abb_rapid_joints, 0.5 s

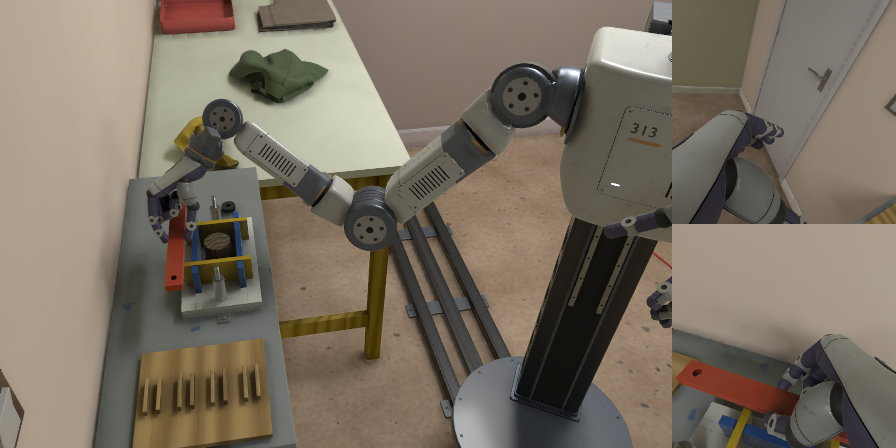R joints 22 35 72 86 24 -94 -1, 365 -739 109, 42 26 -87, 53 -85 0, 13, tips 15 26 124, 15 64 125, 7 45 63, -11 43 56, -22 42 51. L joints 95 25 -70 138 45 -97 148, 434 -48 358, 36 -75 -56, -91 -42 -2, 96, tips 15 12 123, 21 -106 124, 4 -106 125, -13 -107 122, -28 -104 102. Torso joints 699. Base. Camera 999 -171 811, -71 -29 -64, -38 92 1
T_ROB_R: MoveAbsJ [22.5,35.0,71.6,86.1,23.8,-94.5,-0.9], vmax, fine, tool0;
T_ROB_R: g_MoveTo 13.5;
T_ROB_R: Set_thumb [15.2,25.7,124.4];
T_ROB_R: Set_index [15.3,63.6,124.9];
T_ROB_R: Set_middle [6.8,44.8,62.7];
T_ROB_R: Set_ring [-10.5,42.5,56.0];
T_ROB_R: Set_little [-22.0,41.9,51.1];
T_ROB_L: MoveAbsJ [95.3,25.2,-70.1,137.9,44.9,-97.3,147.9], vmax, fine, tool0;
T_ROB_L: g_MoveTo 96.0;
T_ROB_L: Set_thumb [15.0,12.0,123.1];
T_ROB_L: Set_index [21.1,-105.6,124.2];
T_ROB_L: Set_middle [4.0,-106.2,125.3];
T_ROB_L: Set_ring [-12.6,-106.9,121.5];
T_ROB_L: Set_little [-28.2,-104.4,102.2];
Set_torso [698.8];
Set_base [0.0,0.0,0.0];

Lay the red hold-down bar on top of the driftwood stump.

T_ROB_R: MoveAbsJ [19.0,30.5,78.4,100.0,25.9,-105.1,-1.5], vmax, fine, tool0;
T_ROB_R: g_MoveTo 0.0;
T_ROB_R: Set_thumb [16.3,38.7,121.3];
T_ROB_R: Set_index [17.0,52.5,121.4];
T_ROB_R: Set_middle [6.7,44.3,63.1];
T_ROB_R: Set_ring [-10.7,42.8,55.7];
T_ROB_R: Set_little [-21.4,41.1,51.4];
Set_base [0.1,0.2,0.0];
